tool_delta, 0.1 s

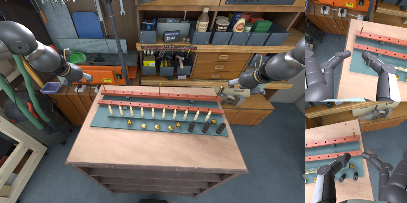R 389 399 454, 9 82 57, 99 0 -15, 24, tips 0 -22 145, 23 103 129, 0 20 146, -23 103 129. L -329 395 491, -3 82 57, 100 0 5, 24, tips 0 22 144, 23 -101 131, 0 -20 147, -23 -101 131. Base. Head 3 48. Camera 648, 0 74 67, 100 0 0

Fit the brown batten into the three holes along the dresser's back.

R500499508498503501501t500501499i500500500m500500500r500500500 L500502508500503499501t500500500i500497497m500499500r500497497 B500500500
